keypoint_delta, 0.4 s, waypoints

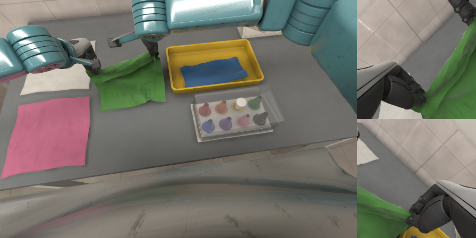R -81 397 414, -1 100 7, -14 -7 99, 0, tips 16 34 124, 22 46 124, 5 44 124. L -261 428 365, -1 100 6, 14 6 -99, 0, tips 16 -38 125, 21 -50 126, 5 -48 125. Base. Head -9 66. Camera 545, 0 91 41, 100 0 0

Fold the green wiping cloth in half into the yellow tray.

R496525525501500505501500505t502530486i496480489m501493495 L497520521500499501500499501t504465482i497523488m500511494 B500500500 E500500
